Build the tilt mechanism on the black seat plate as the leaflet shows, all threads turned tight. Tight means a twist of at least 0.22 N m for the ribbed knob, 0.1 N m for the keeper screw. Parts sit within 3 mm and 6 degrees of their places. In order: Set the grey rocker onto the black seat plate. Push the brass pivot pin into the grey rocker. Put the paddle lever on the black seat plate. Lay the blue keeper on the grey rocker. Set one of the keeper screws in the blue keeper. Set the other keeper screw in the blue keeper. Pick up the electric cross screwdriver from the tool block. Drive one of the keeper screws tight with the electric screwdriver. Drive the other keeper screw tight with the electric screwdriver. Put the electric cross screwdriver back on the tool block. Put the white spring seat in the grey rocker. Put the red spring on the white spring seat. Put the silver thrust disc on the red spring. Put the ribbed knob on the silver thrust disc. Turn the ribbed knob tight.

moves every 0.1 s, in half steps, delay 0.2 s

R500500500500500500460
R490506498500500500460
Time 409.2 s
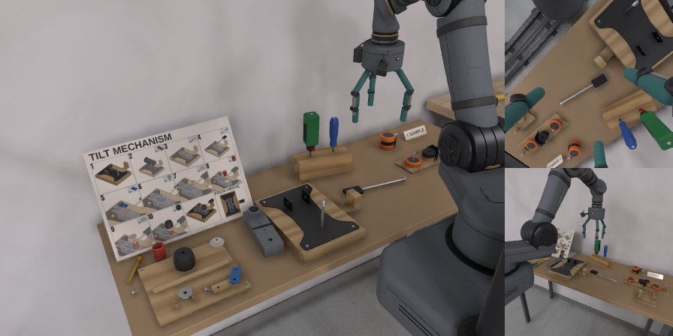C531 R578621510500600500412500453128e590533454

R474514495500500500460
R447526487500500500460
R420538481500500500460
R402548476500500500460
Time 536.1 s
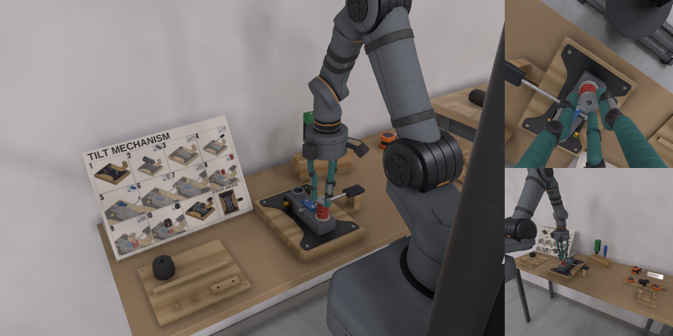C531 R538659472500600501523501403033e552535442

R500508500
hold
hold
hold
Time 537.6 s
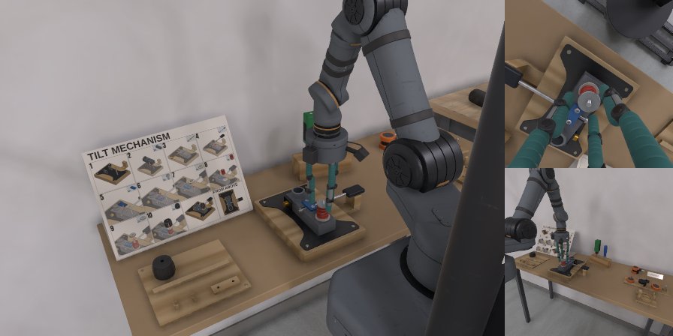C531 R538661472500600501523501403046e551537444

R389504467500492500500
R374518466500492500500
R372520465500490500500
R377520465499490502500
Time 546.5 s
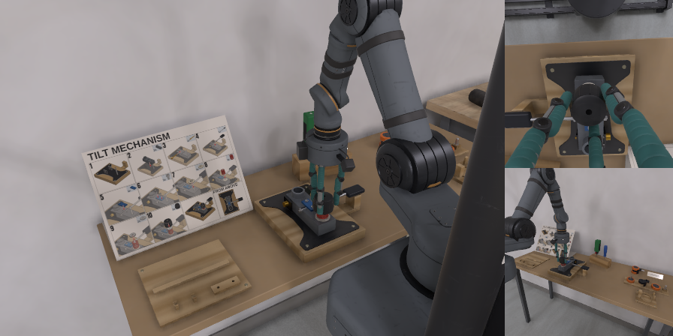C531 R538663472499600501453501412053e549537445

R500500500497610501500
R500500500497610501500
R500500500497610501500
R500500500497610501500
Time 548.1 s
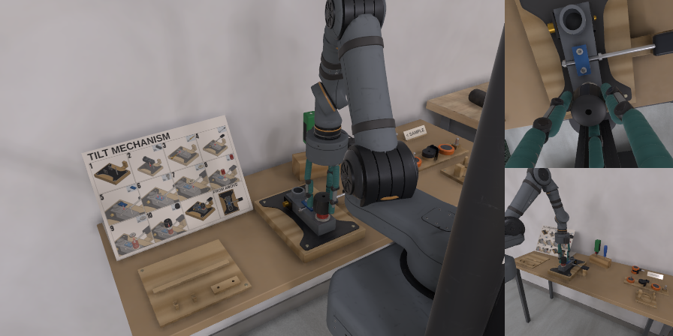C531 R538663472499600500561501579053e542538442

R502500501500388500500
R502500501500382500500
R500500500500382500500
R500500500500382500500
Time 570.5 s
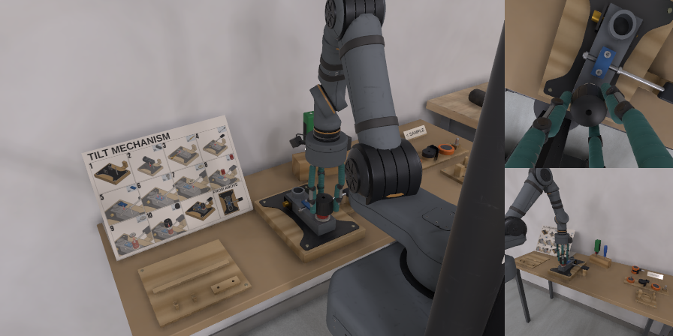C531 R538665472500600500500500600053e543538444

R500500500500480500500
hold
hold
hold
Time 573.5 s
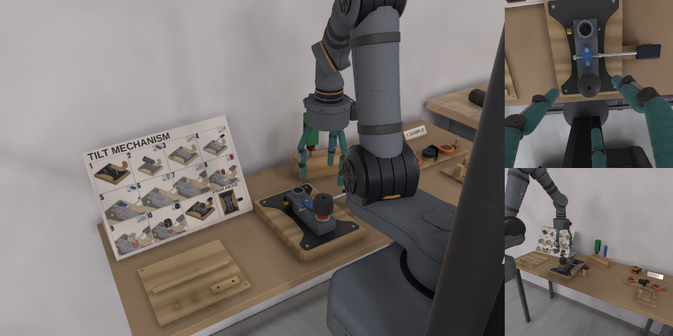C531 R538638472499600501542499591098e545528424

R502498501
hold
hold
hold
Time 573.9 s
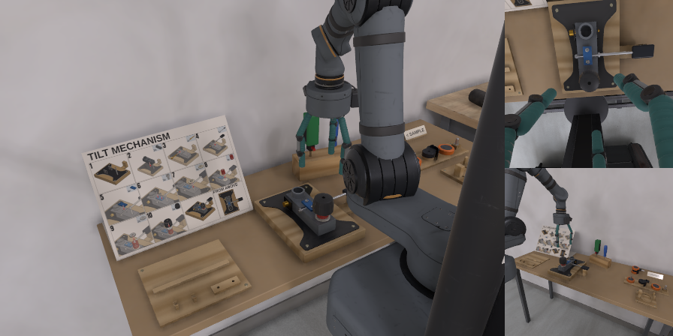C531 R538632472500600500541500591100e546528421

hold
hold
hold
hold
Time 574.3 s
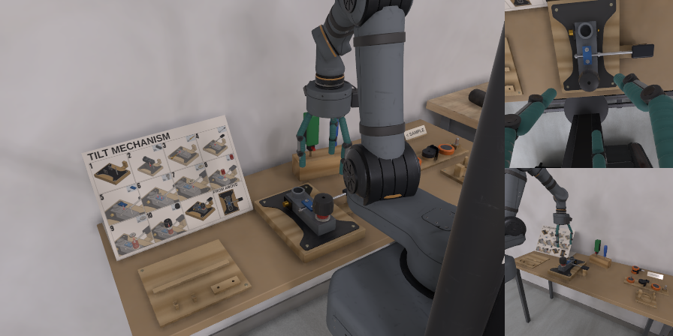C531 R538632472500600500542500591100e546528422

hold
hold
hold
hold
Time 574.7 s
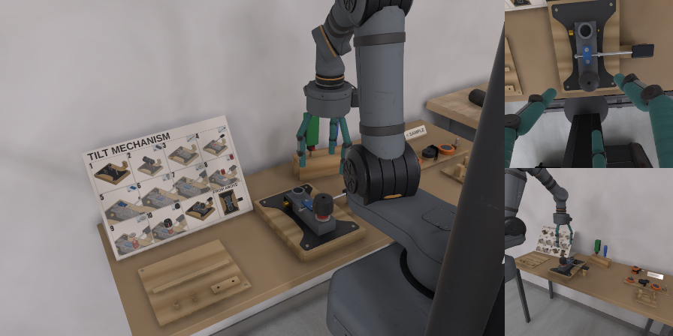C531 R538632472500600500542500591100e546528422

done
